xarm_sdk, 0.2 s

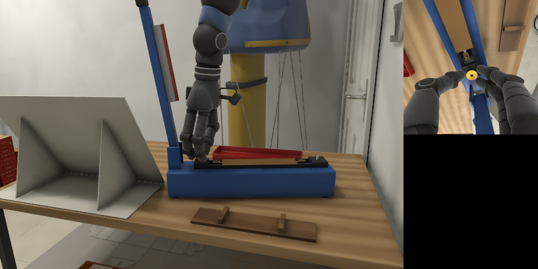R 256 -1003 111, -12 -3 -99, 17 -99 0, 24, tips 0 -24 176, 15 22 178, -15 22 178. Base. Camera 693 -1597 356, -57 78 -27, 81 58 -4
arm.set_servo_cartesian([255.6, -1002.8, 111.1, 179.7, 7.2, 9.6])
arm.set_gripper_position(134)
arm.move_thumb(0.0, -24.4, 176.0)
arm.move_index(15.2, 22.0, 177.9)
arm.move_middle(-15.2, 22.3, 177.9)
base.move(0.0, 0.0, 0.0)

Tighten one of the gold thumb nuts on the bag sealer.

arm.set_servo_cartesian([255.4, -1002.8, 111.3, 179.7, 7.2, 9.6])
arm.set_gripper_position(140)
arm.move_thumb(0.0, -24.8, 176.0)
arm.move_index(15.2, 22.9, 178.1)
arm.move_middle(-15.2, 22.9, 177.9)
